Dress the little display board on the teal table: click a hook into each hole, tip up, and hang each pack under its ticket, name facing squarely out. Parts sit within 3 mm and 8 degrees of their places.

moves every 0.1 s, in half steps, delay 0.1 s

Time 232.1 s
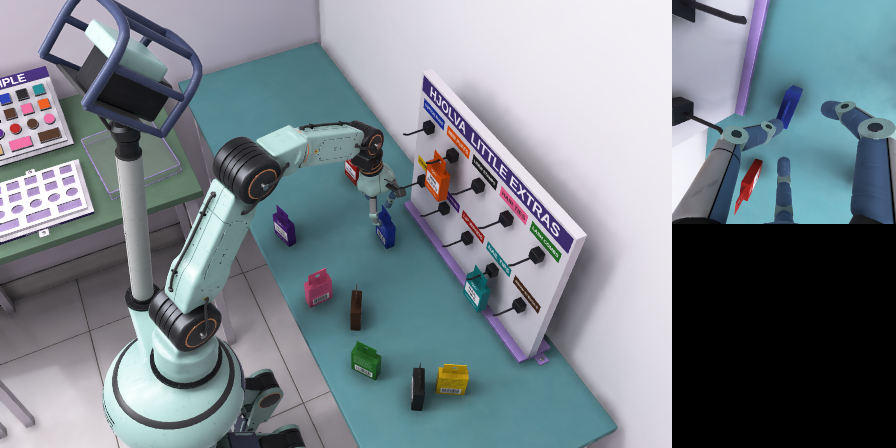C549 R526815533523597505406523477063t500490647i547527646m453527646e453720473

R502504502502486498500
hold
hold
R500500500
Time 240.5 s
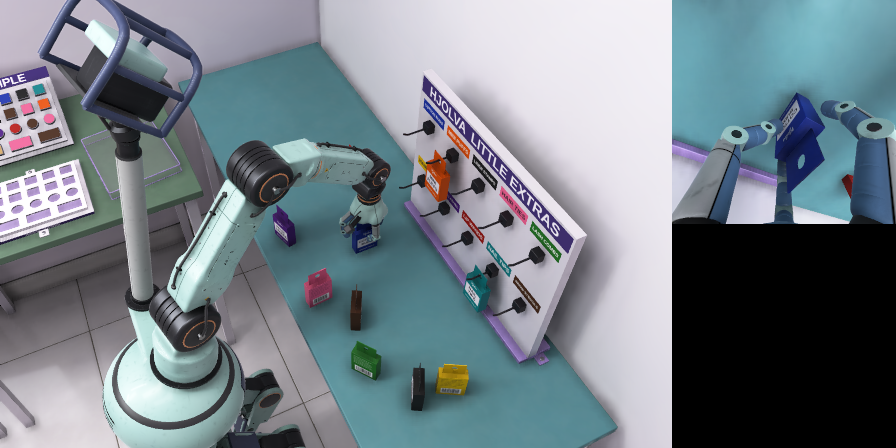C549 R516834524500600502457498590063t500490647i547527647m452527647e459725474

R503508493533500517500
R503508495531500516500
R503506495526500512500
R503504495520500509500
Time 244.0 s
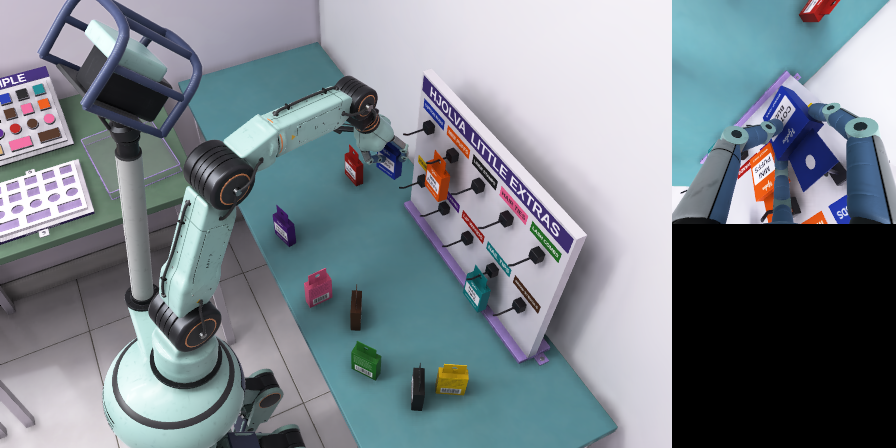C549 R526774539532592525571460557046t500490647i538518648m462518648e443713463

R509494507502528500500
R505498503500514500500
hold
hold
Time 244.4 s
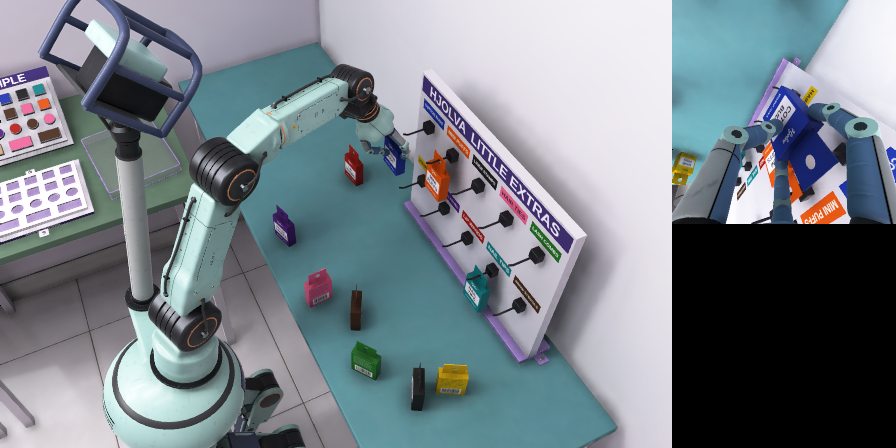C549 R528772540537591517583459539046t500490647i538518648m462518648e444715466

hold
hold
R509504505
R518506510500500498500
R522508513
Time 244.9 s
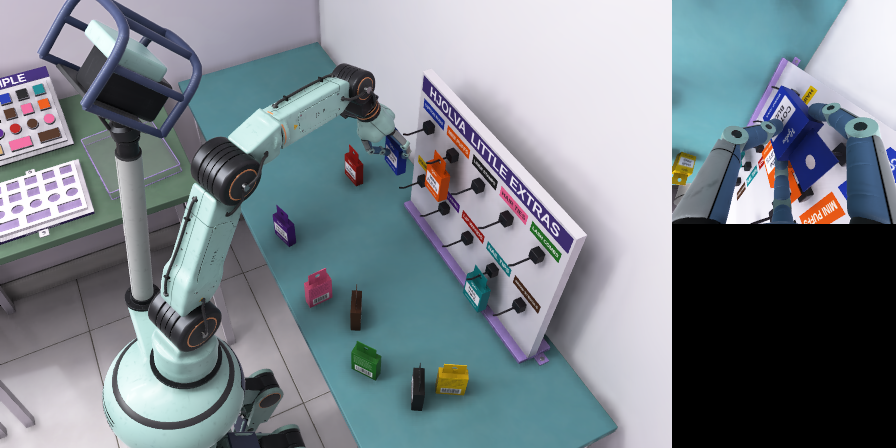C549 R530772541537591517582459539046t500490647i538518648m462518648e445715467

R522506513500502498500
R524508513
R526508510
R526508510
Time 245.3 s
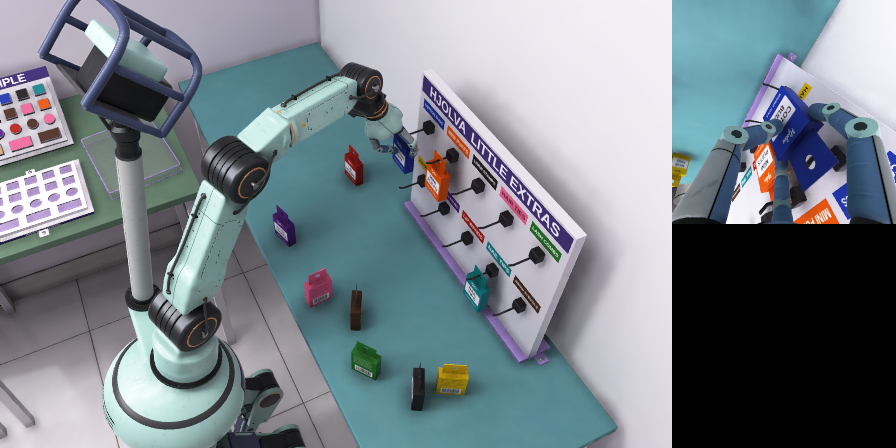C549 R534773543538591516582459539046t500490647i538518648m462518648e449718471

R524504511
R522502511
R520500509
R513504506
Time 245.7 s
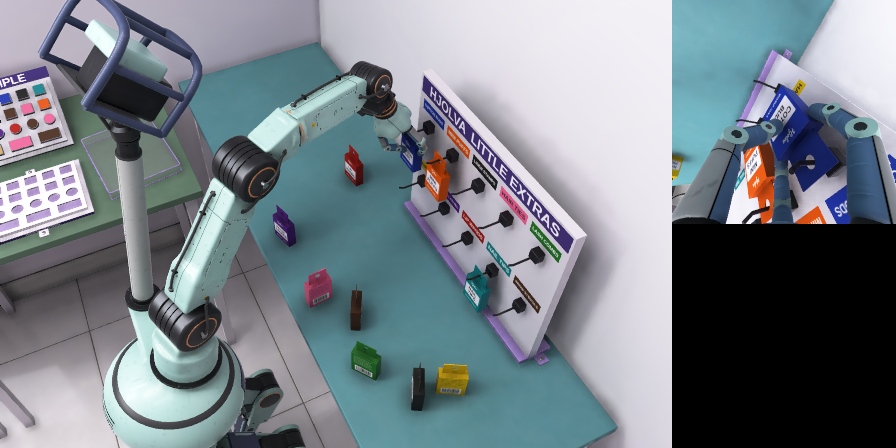C549 R540775546538591516582459539046t500490647i538518648m462518648e453721474

R505506503
R500504500
hold
R500500500
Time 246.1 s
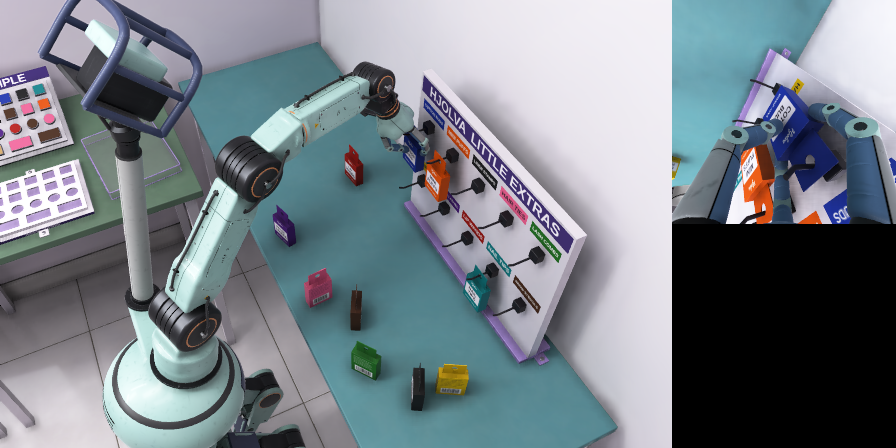C549 R541776546538591516582459539046t500490647i538518648m462518648e454722475

hold
Ri510506500m490506500
Ri517510499m483510499
Ri519511499m481511499
Ri511507498m489507498
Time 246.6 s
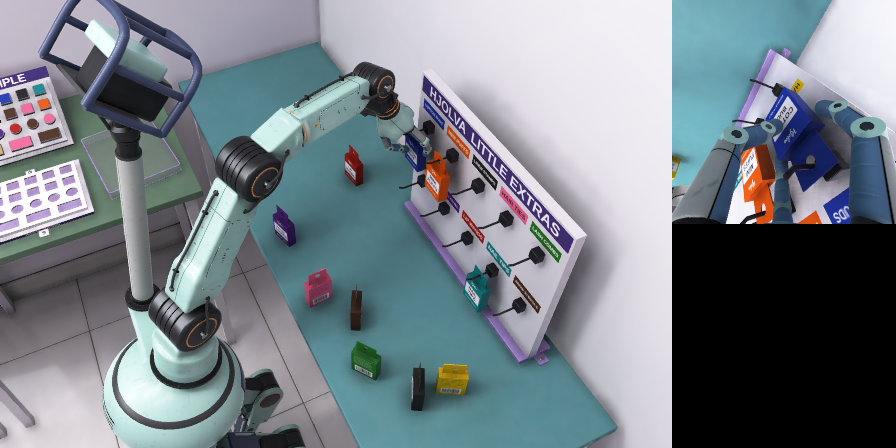C549 R541776546538591517582459539062t500490647i548524648m452524648e454722475

Ri499501499m502502499
Ri493499499m507499499
Ri493499500m507499500
Rm504499500
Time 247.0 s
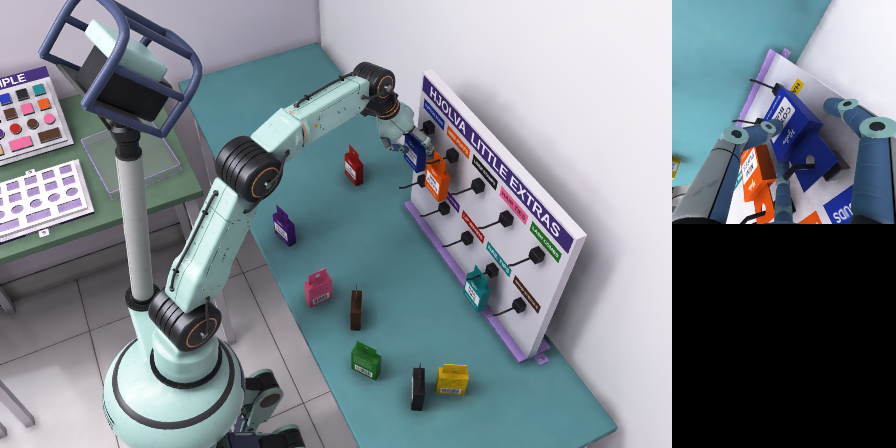C549 R541776546538591517582459539067t500490647i550528646m450528647e454722475

hold
hold
hold
hold
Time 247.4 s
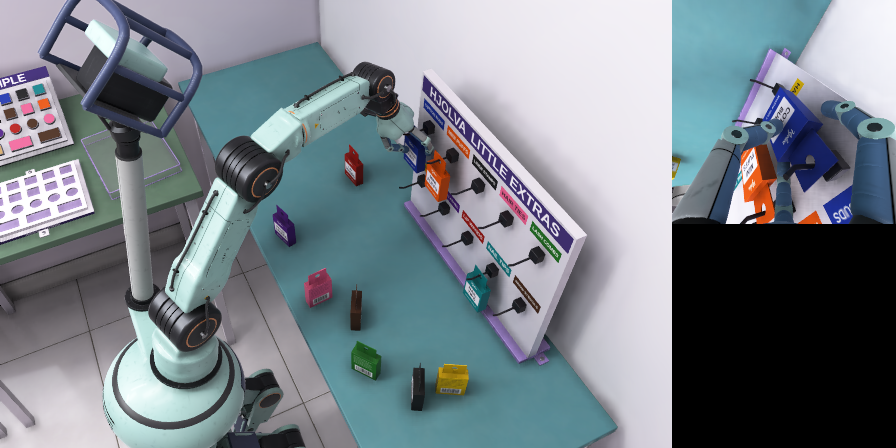C549 R541776546538591517582459539063t500490647i547527647m452527647e454722475

R489500496
R478502489
R468502487
R462504487
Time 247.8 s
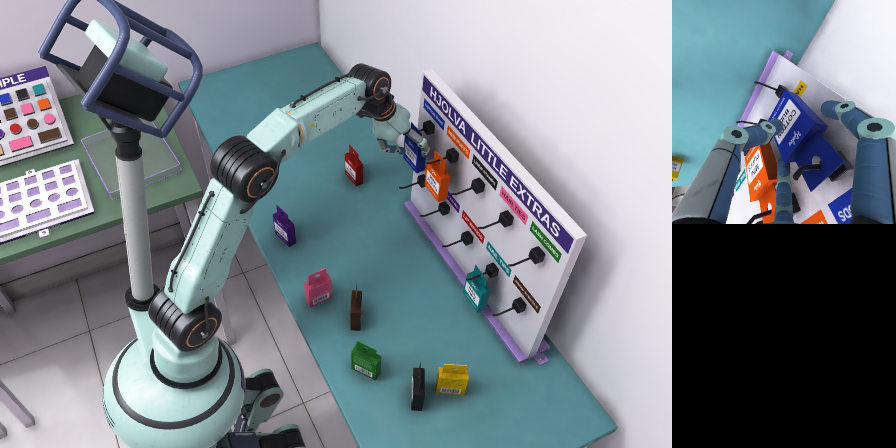C549 R538776545538591517582458539063t500490647i547527647m452527647e452721474

R455512499500498500500
R447524510
R440542533500498500500
R437558554502496500500
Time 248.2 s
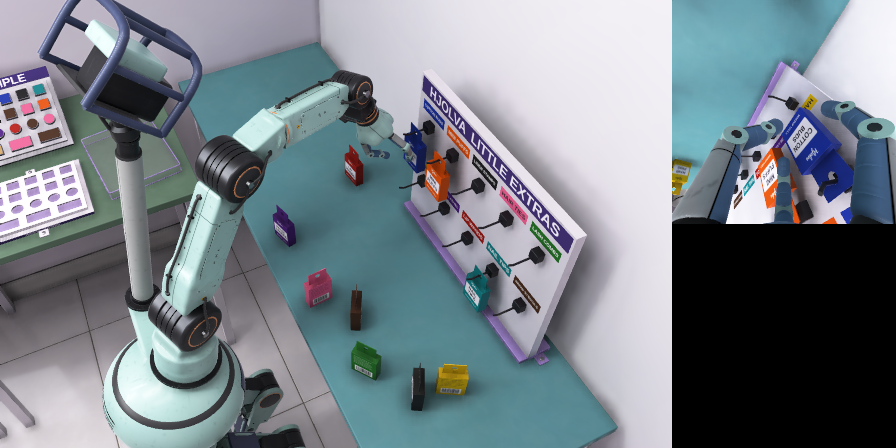C549 R528779546538591517582458539063t500490647i547527647m452527647e446716470

R438572570502494500500
R445574577502494498500
R453572582502496498500
R456572585502496500500
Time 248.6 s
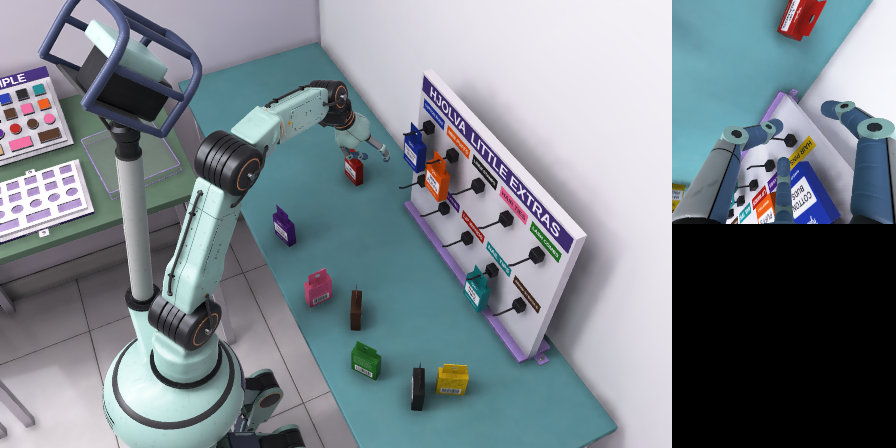C549 R516793559539590519580457542063t500490647i547527647m452527647e445718475

R462572586502494500500
R466572586502494498500
R470568581504496497500
R472560573504496497500
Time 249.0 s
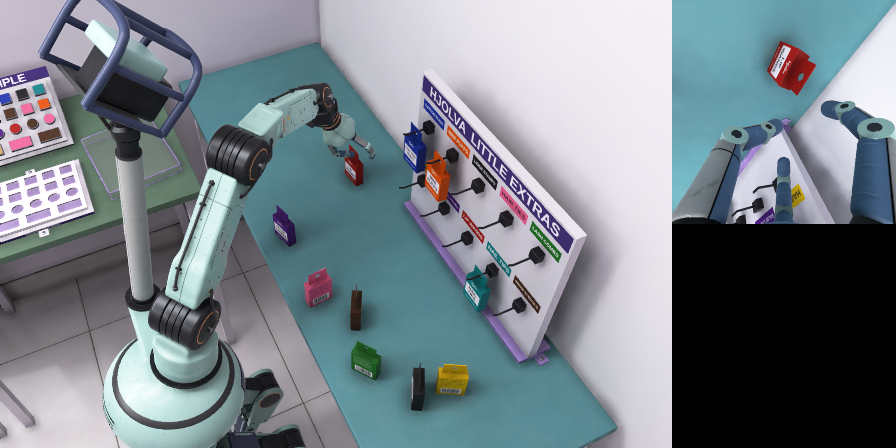C549 R507810580539590521578455544063t500490647i547527647m452527647e447726489

R479544552
R486528530
R494512513
R499502504
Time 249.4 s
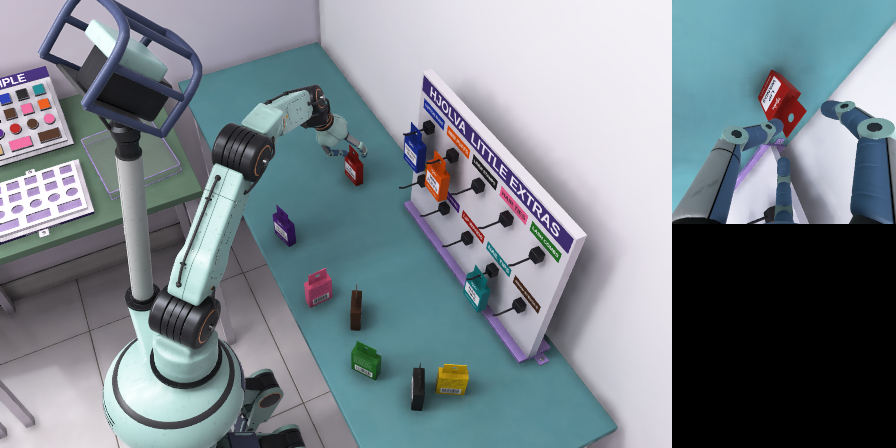C549 R503819590540589523577454545063t500490647i547527647m452527647e447733499

hold
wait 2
R500512500500498500500
R500524502
R503534504
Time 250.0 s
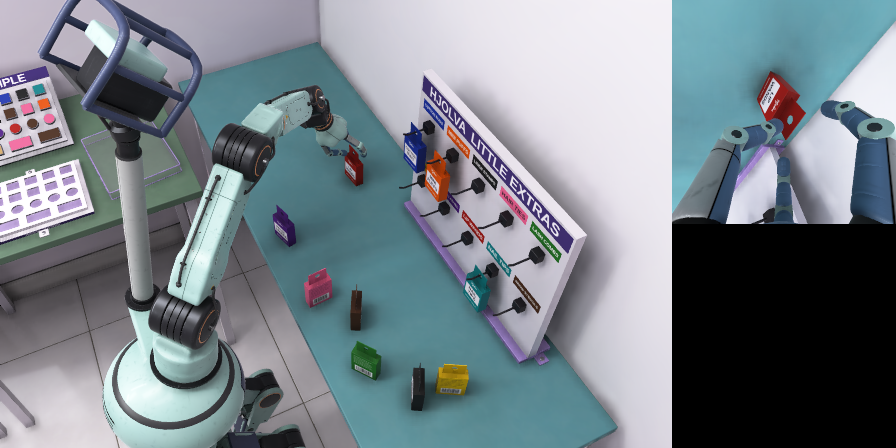C549 R503820590540589523577454545063t500490647i547527647m452527647e447734499

R501540504
R500540502
R500538500500498500500
R500536500
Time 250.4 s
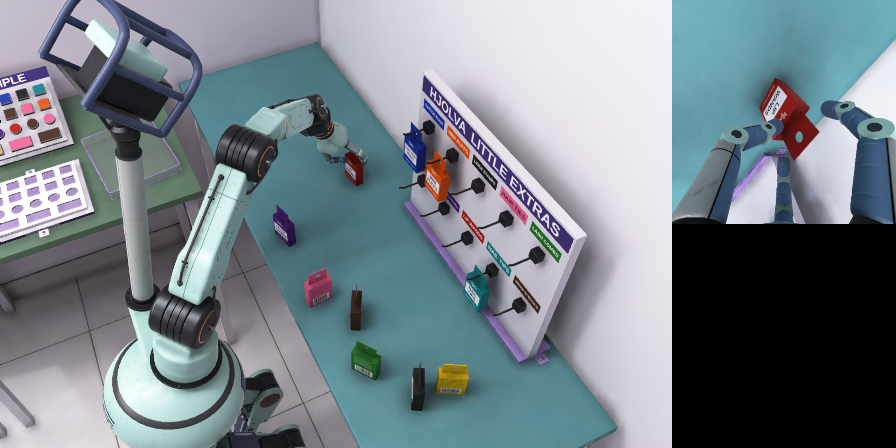C549 R503828591539589523576454545063t500490647i547527647m452527647e448737502

R500534500
R500528500
R500518500
R500508500
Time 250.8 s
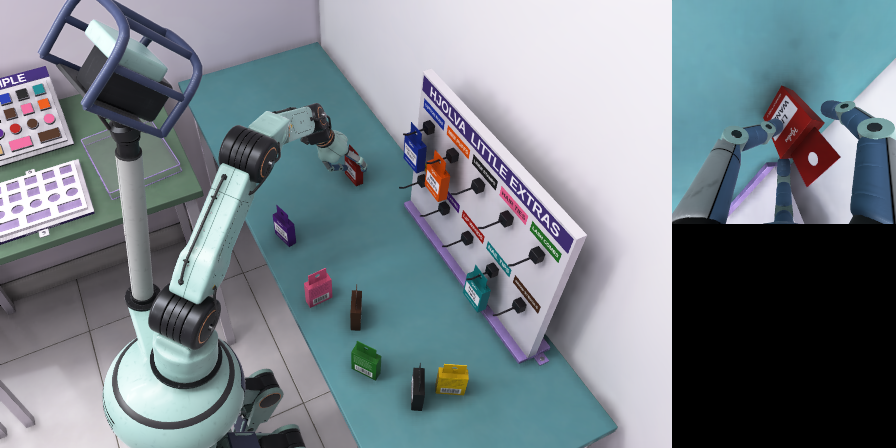C549 R503835591539589523576454546063t500490647i547527647m452527647e449739504

hold
hold
Ri484491500m516491500
hold
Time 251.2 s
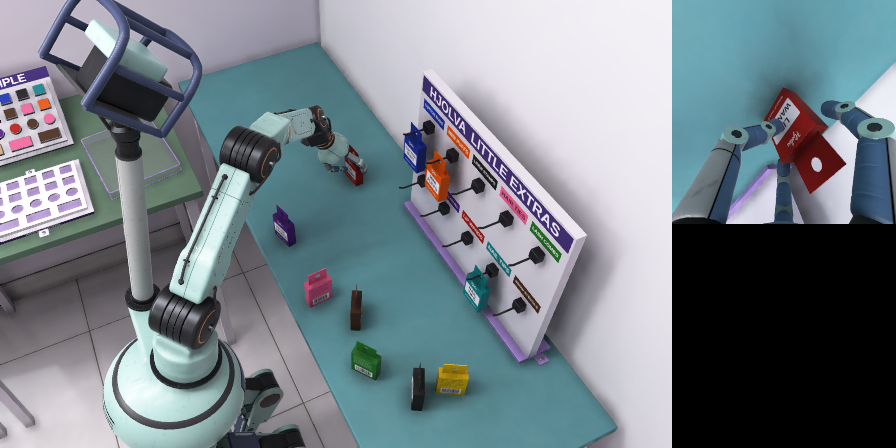C549 R503836591539589524576454546063t500490647i547527647m452527647e449740504

hold
Ri488494499m512494499
Ri484493498m516494498
hold
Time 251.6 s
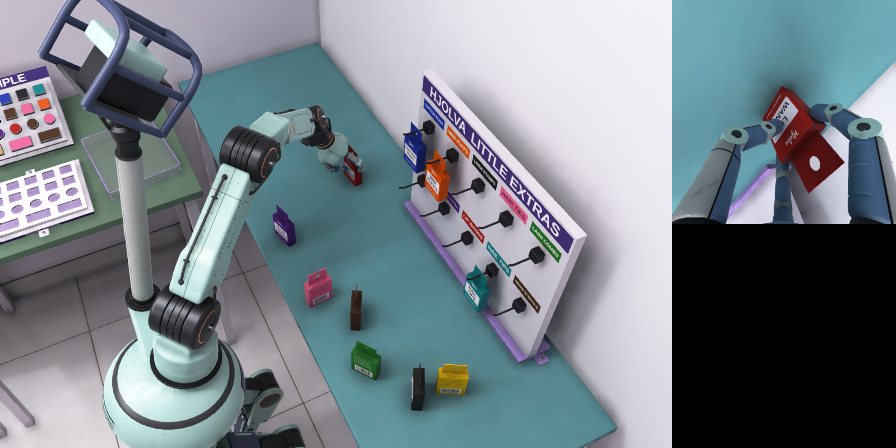C549 R503836591539589524576454546048t500490647i538520647m461520647e449740504

Ri485495498m515496498
Ri485497498m515497498
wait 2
R500494500
R501486496
R506476483500502502500
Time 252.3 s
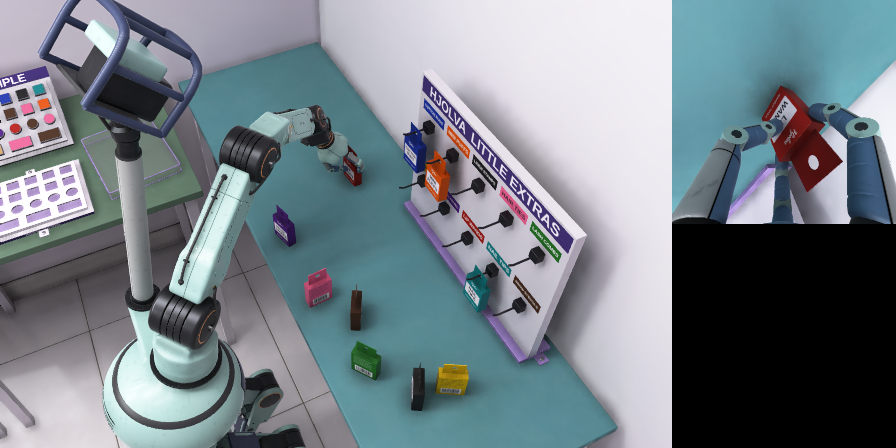C549 R503835591539589524576454546047t500490647i538518648m462518648e449739504

R513474464
R527474433500504500500
R535476406
R541480391500502500500
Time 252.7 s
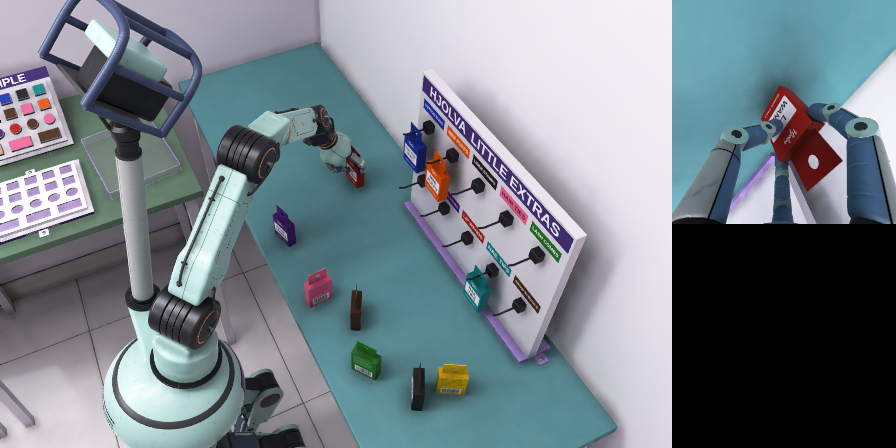C549 R505831585539589523577455545046t500490647i538518648m462518648e450734497

R544484384500504500500
R546486384
R546488386498502500500
R550488385498502500500
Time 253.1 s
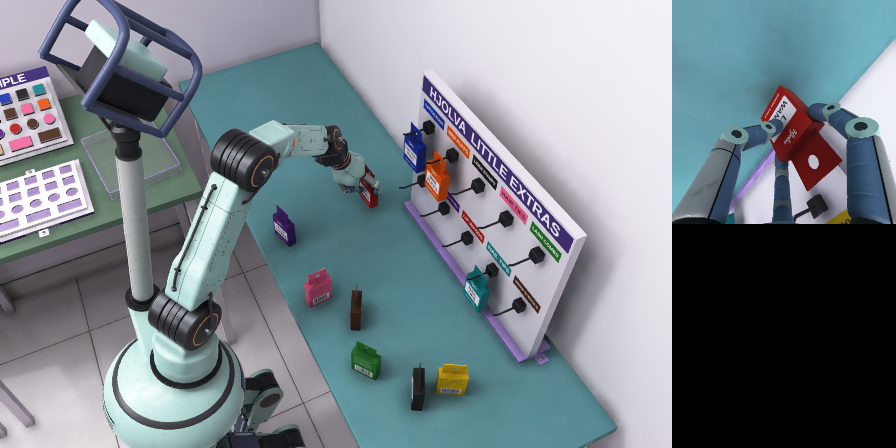C549 R514827561540589523578454543046t500490647i538518648m462518648e450723482

R550488387498504500500
R552488389
R555488391
R555488393500504500500
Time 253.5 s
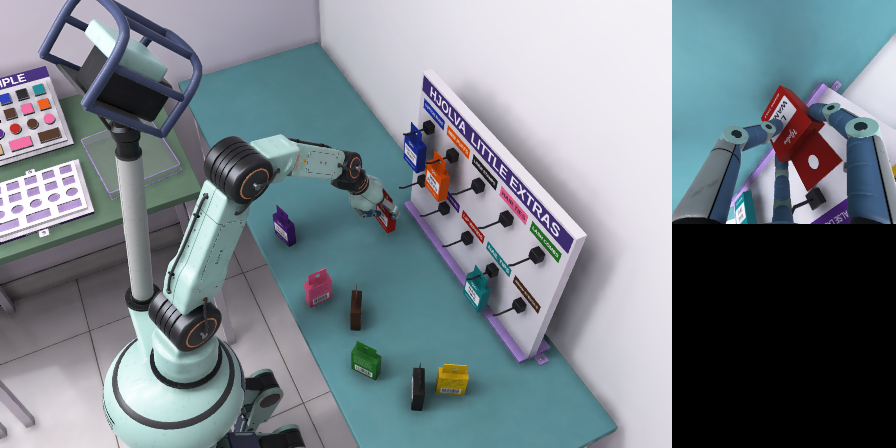C549 R525824536540589522579454542046t500490647i538518648m462518648e450718469

R557488391
R561488390
R561488394498502498500
R561488404498504498500
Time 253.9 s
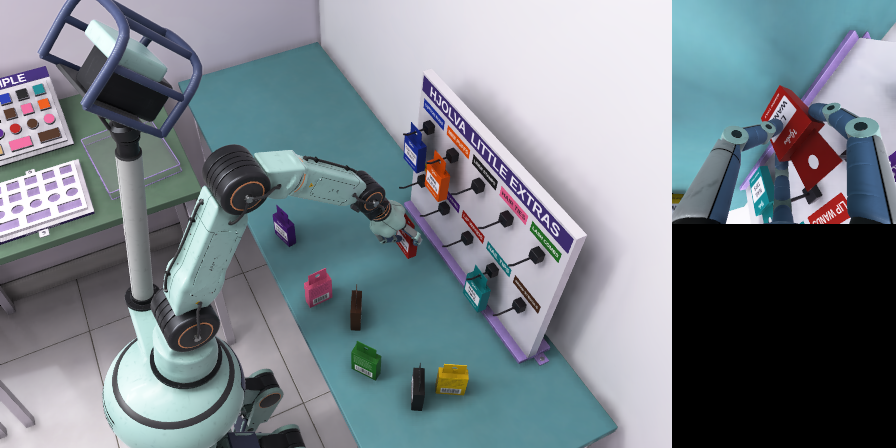C549 R537821513540589522579455540046t500490647i538518648m462518648e450716461

R556490417498504500500
R544494445498504500500
R532496473
R515500492
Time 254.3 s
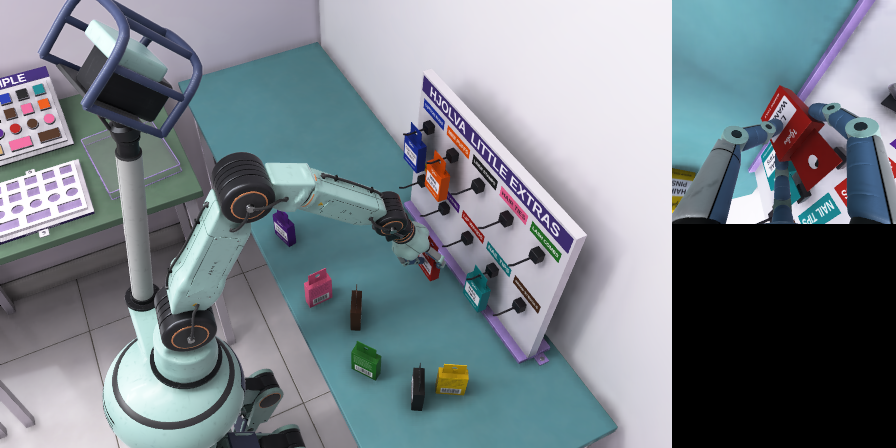C549 R550819492541589520580455539046t500490647i538518648m462518648e454716457

R506500499
hold
hold
hold
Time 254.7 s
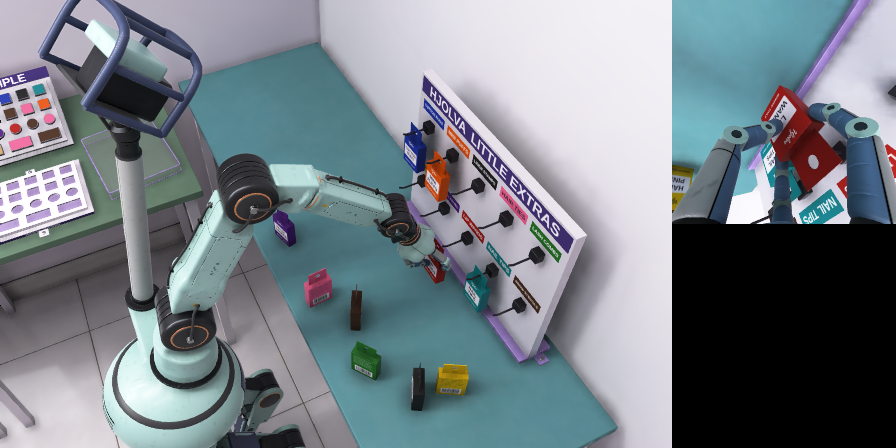C549 R552819491541589519581455538046t500490647i538518648m462518648e455717457

R507502503502500498500
R515504508
R520506509502500498500
R522508511
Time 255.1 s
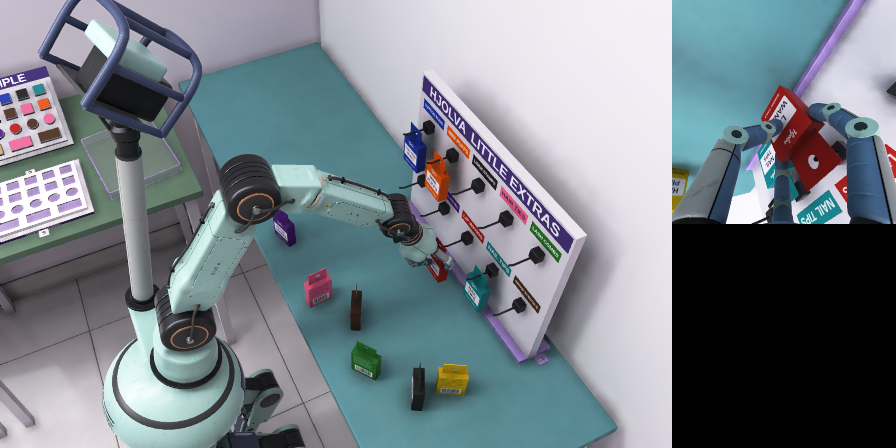C549 R555820492542589520580454538046t500490647i538518648m462518648e456718458

R524510511
R524508511
R524506511
R524502511
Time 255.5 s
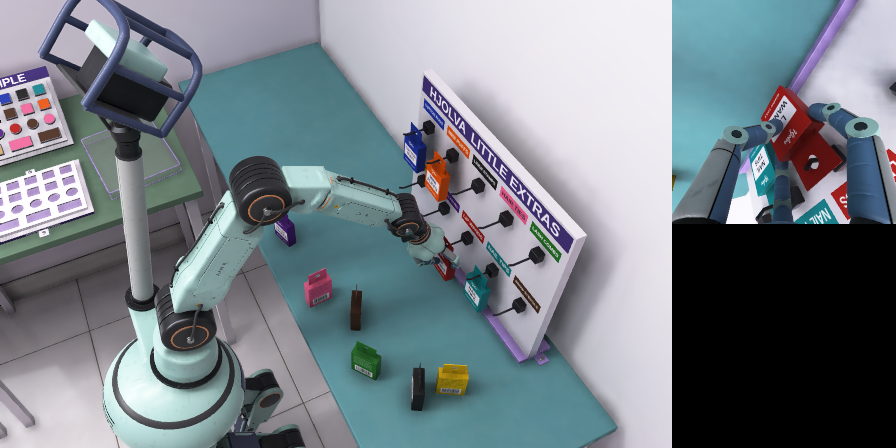C549 R560821494542588520580453538046t500490647i538518648m462518648e461721459

R522502509
R517500508
R511504504
R504506501
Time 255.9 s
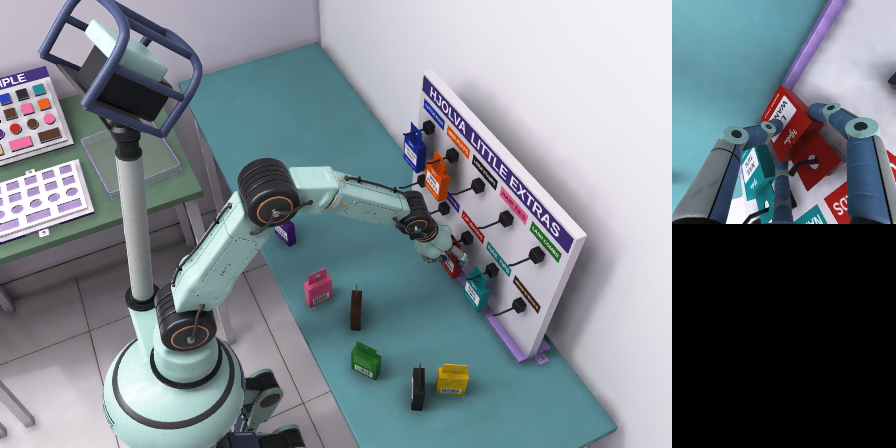C549 R564822496542588520580453538046t500490647i538518648m462518648e464723460

R500504500
R498502500
hold
hold
R498500498
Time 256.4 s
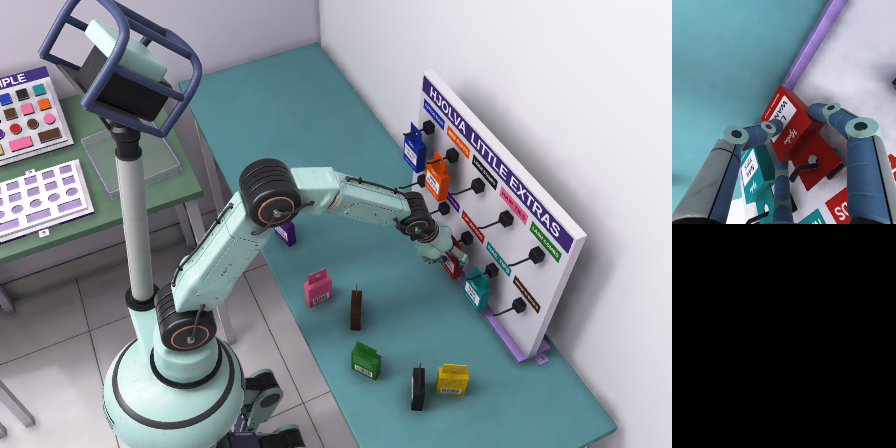C549 R564823496542588520580453538046t500490647i538518648m462518648e465724461

R495500497
hold
hold
hold
Ri514508500m486508500
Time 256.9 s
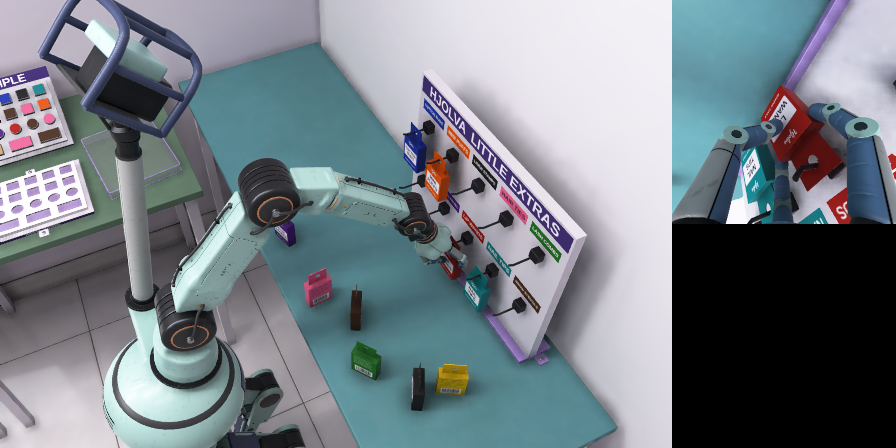C549 R563823496542588520580453538046t500490647i538518648m462518648e464723460

Ri518511499m482511499
Ri519511499m481511499
Ri508505498m492505498
Ri497500499m503500499
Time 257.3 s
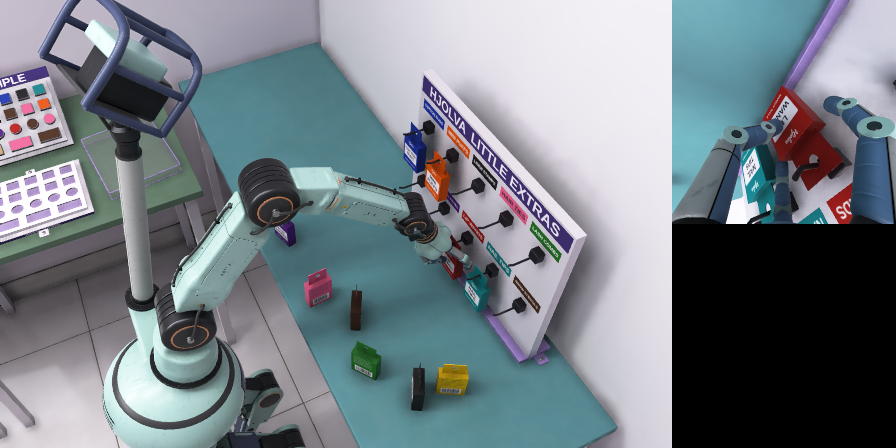C549 R563823496542588520580453538072t500490647i555528647m445528647e464723460

Ri493498500m508498500
Ri494499500
Ri496499500m504499500
hold
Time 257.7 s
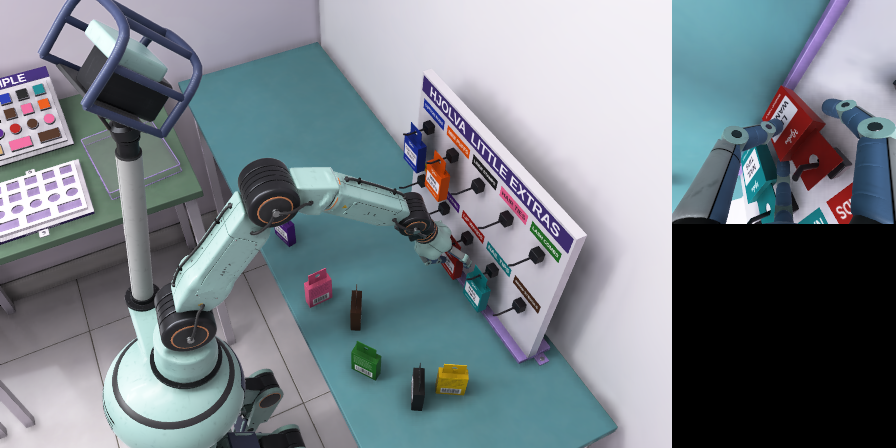C549 R563823496542588520580453538065t500490647i549527647m451527647e464723460

Ri499500500
hold
hold
R487498496
R476496489500502500500
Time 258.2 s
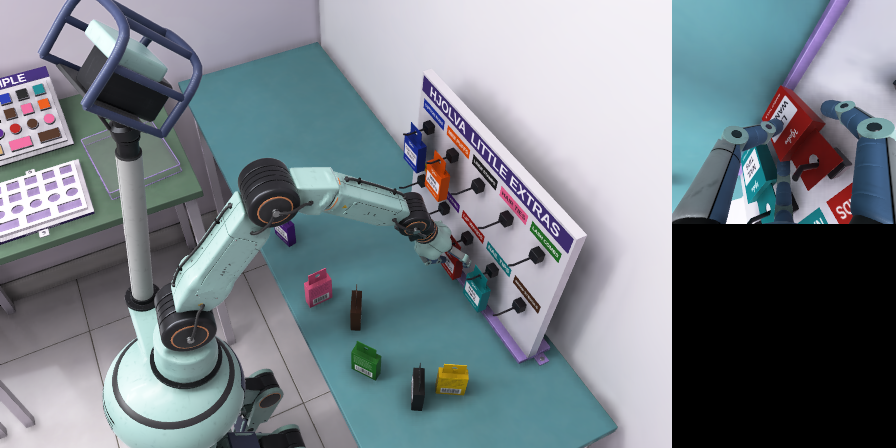C549 R563823496542588520580453538063t500490647i547527647m453527647e464723460

R465492485498506502500
R457490480498510502500
R440486475499514504500
R422478467499518506500
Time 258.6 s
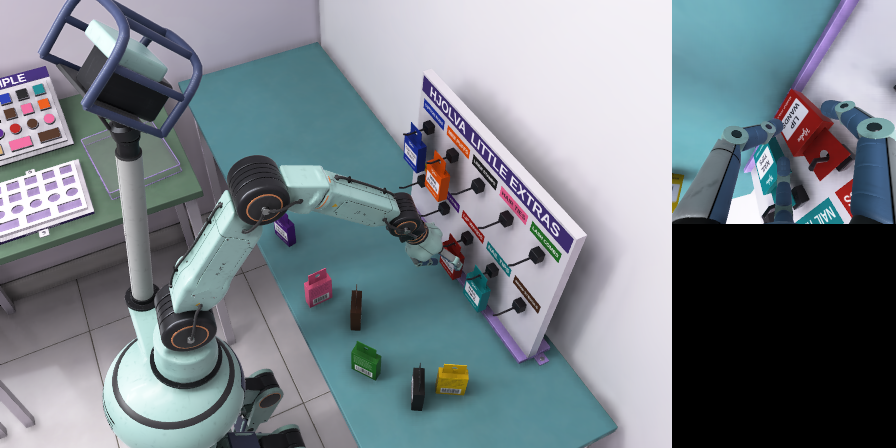C549 R556821493543589518582454535063t500490647i547527647m453527647e459719459

R405474459497522507500
R397474457497522507500
R390476456497522507500
R390482454497522508500
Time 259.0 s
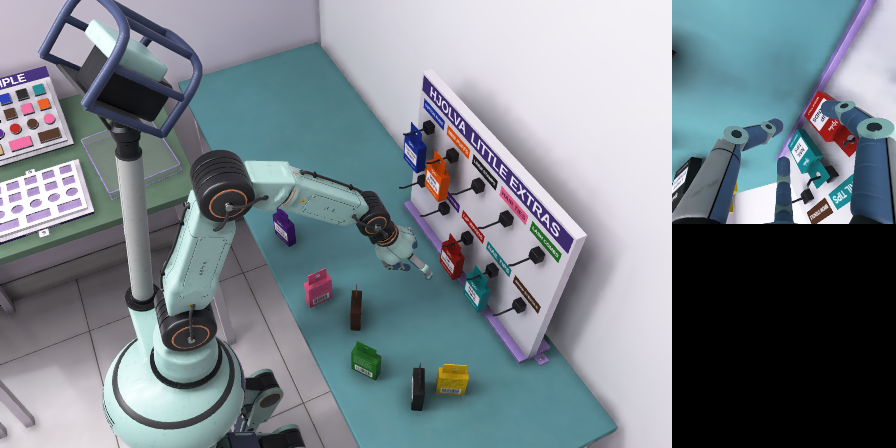C549 R537816485542590511587457522063t500490647i547527647m453527647e442711454

R390490454499522508500
R394498455499524508500
R403508460499526508500
R420518467499526508500
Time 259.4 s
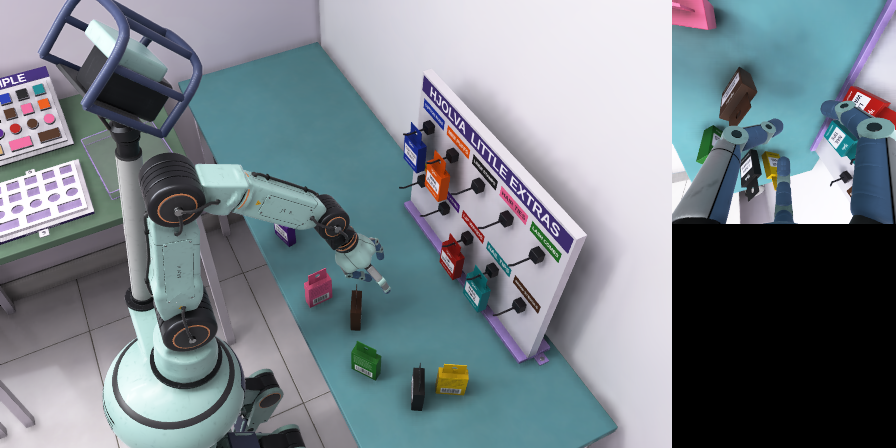C549 R514813475539592504592461507063t500490647i547527647m453527647e422706446

R453524481499518508500
R480524491499510506500
R495516497499506504500
hold
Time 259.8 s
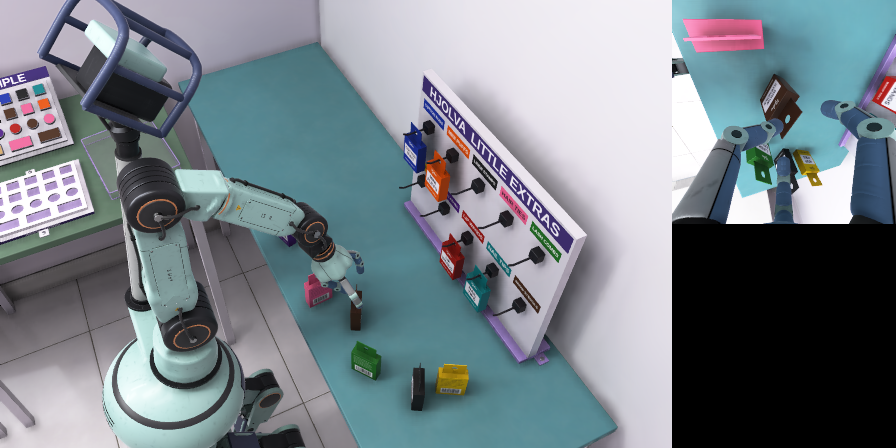C549 R502818470535594499594465495063t500490647i547527647m453527647e416705443

R500500502500500500500
hold
R500500500
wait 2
R498512500
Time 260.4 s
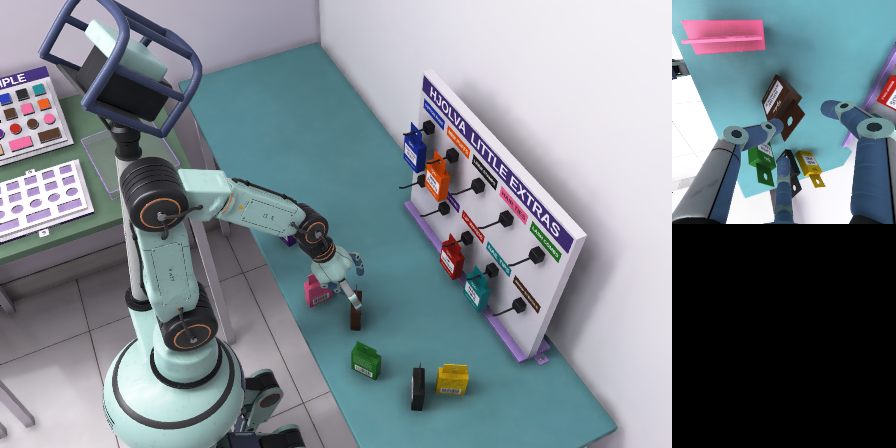C549 R502819470534594498594466494063t500490647i547527647m453527647e417705444

R498524502
R498532502
R496536503
R496538503
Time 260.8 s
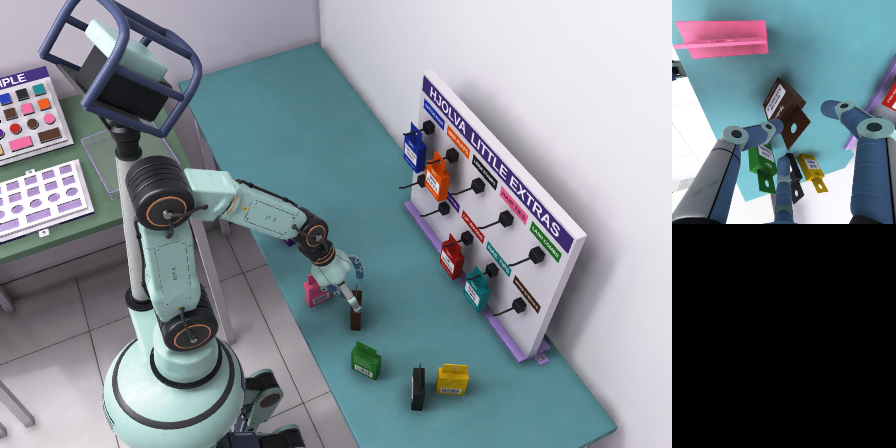C549 R502823470534594498594466494063t500490647i547527647m453527647e420706445

R498536502
R500534500
R500532500
R500524500
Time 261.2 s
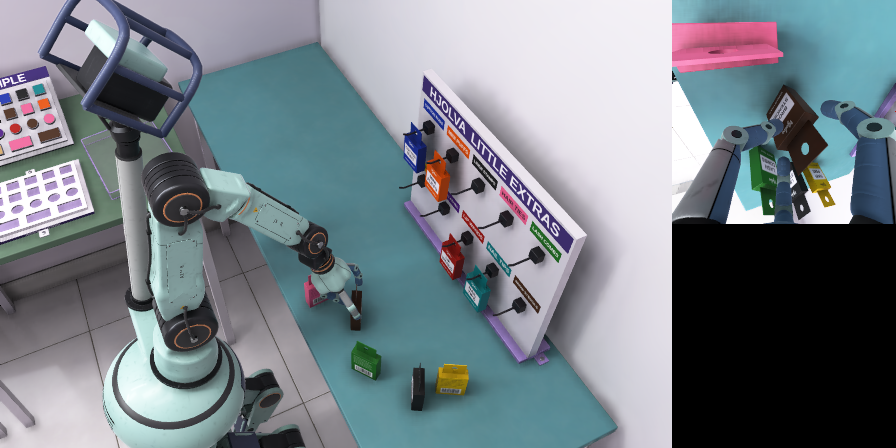C549 R501831470534594498594466494063t500490647i547527647m453527647e427707448

R500516500
R500508500
hold
hold
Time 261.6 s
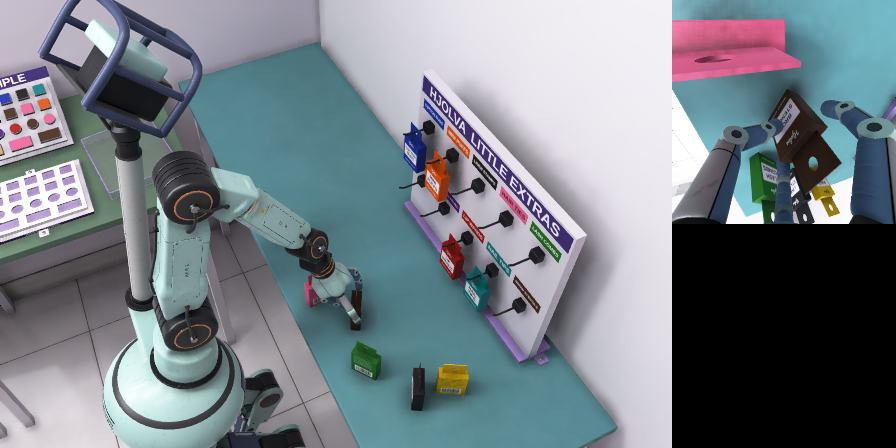C549 R501835470534594498594466494063t500490647i547527647m453527647e430707449

hold
Ri484491500m516491500
hold
hold
Ri487494499m512495499
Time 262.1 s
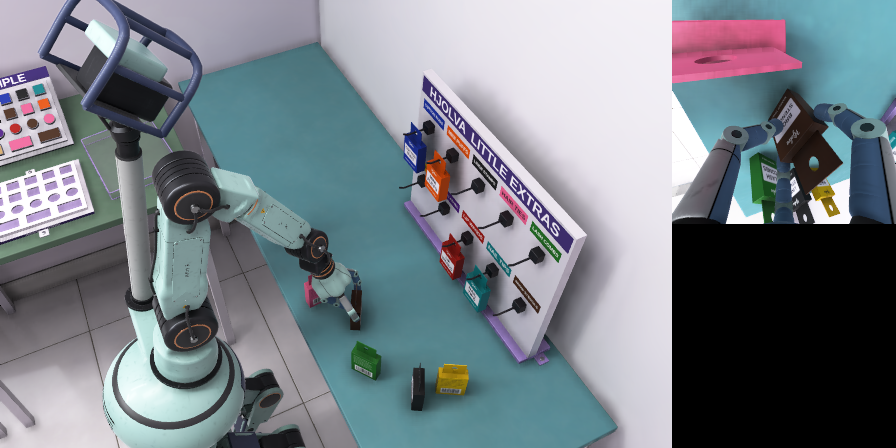C549 R501835470534594498594466494053t500490647i541523647m460523647e430707449

Ri483494498m516494498
Rm516495498
Ri485496497
Rm516497497
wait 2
R504494499
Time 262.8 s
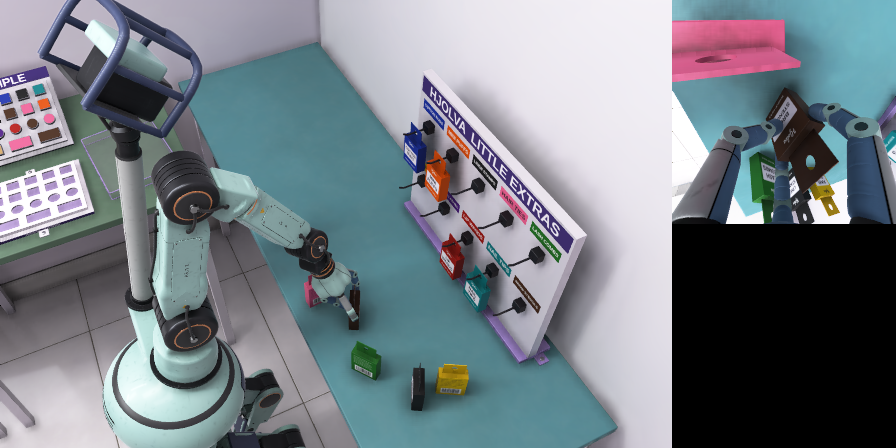C549 R501835470535594498594465494046t500490647i538518648m462518648e430707449

R510486499
R529474492500496500500
R548464483500492498500
R567460474500488498500
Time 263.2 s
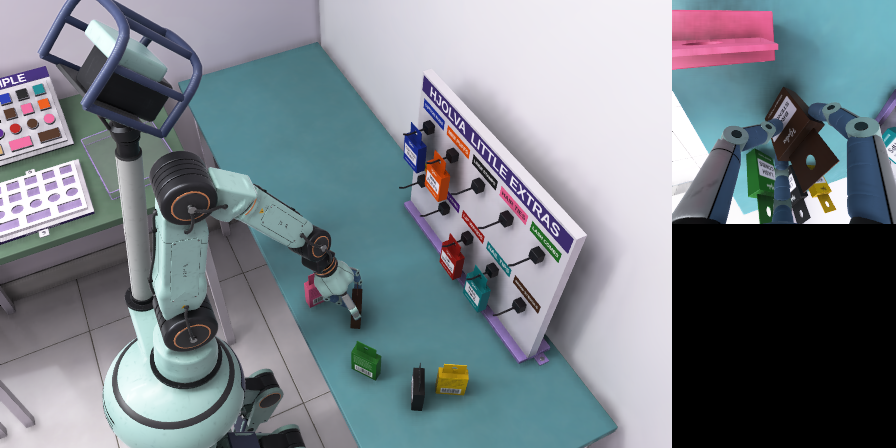C549 R504832469534594498594466495046t500490647i538518647m462518648e429707449

R578458468500486498500
R589458463499484496500
R597462457499482496500
R604466454499482496500
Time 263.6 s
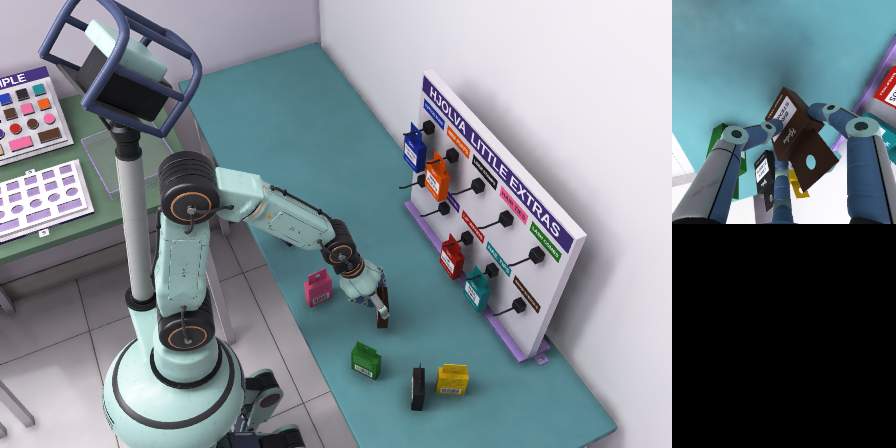C549 R521823463536593502593464504046t500490647i538518647m462518648e432708449

R608472454499482496500
R610482453499480494500
R608492454499480494500
R612500453499480496500
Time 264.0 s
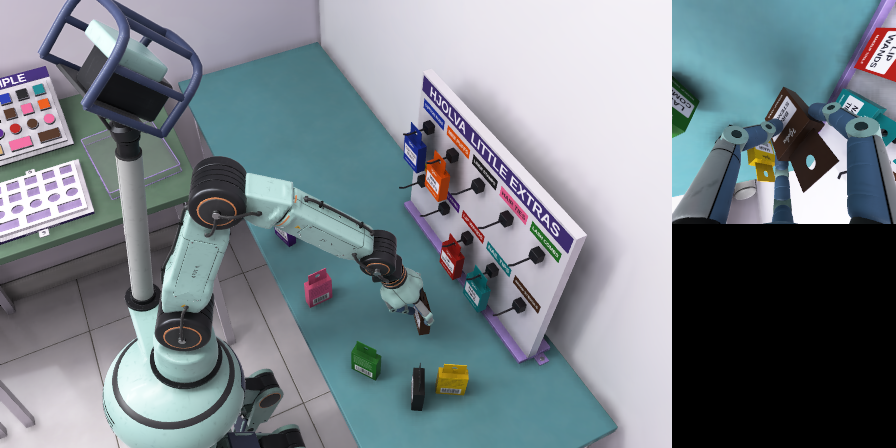C549 R540817454537593507592463515046t500490647i538518647m462518648e446712449

R611506455499480496500
R599510461501478494500
R586510469501478494500
R560506485501482494500
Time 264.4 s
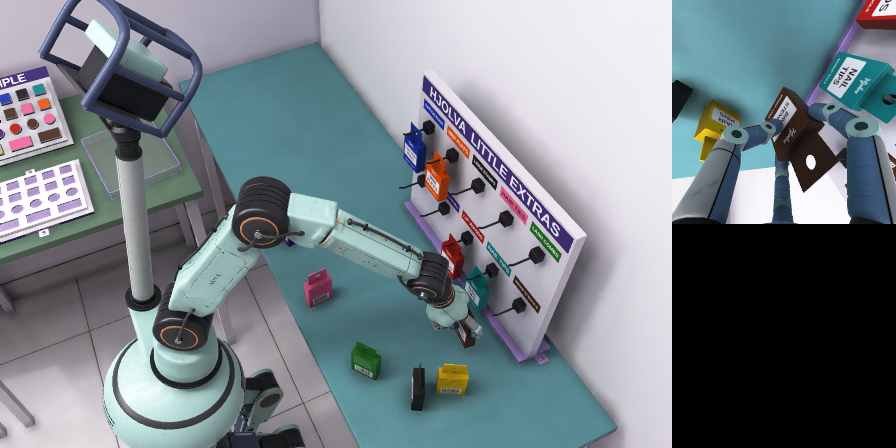C549 R567818443537592514586460531046t500490647i538518647m462518648e465722445

R536502497501488496500
R514500502
hold
R500500500500500498500
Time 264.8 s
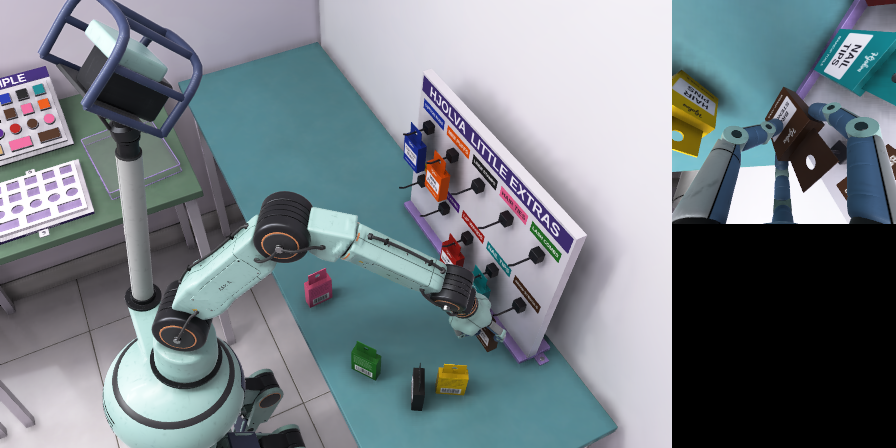C549 R576819441538591518582458539046t500490647i538518647m462518648e473727442

hold
hold
hold
R507504505
R513506508502500498500
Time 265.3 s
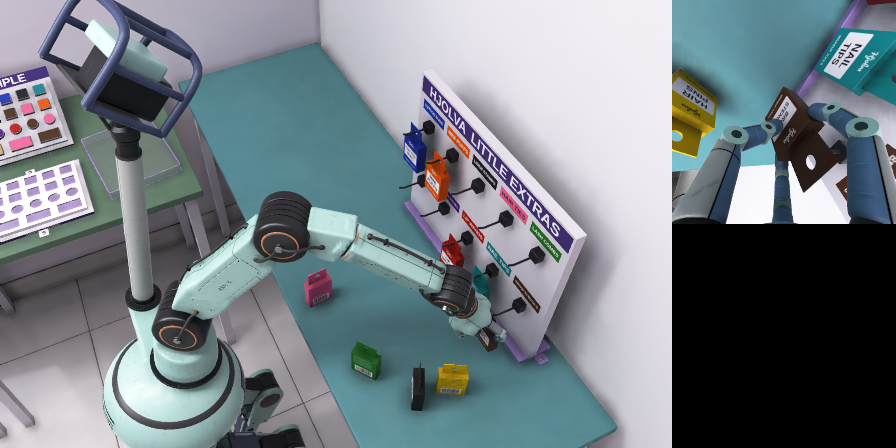C549 R576818441539590518582457539046t500490647i538518647m462518648e472727442

R518510512503500495500
R520510511
R522508511
R524508511
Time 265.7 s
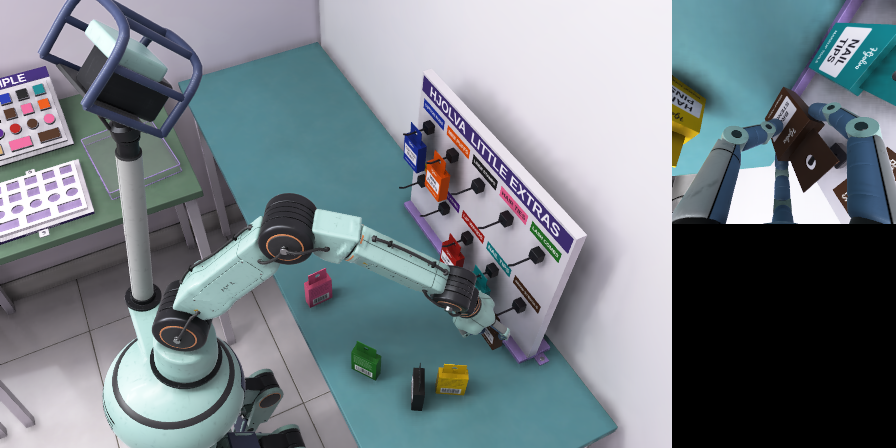C549 R580820443540589519581455538046t500490647i538518647m462518648e475729442

R524504511
R524504511
R522502509
R517500508
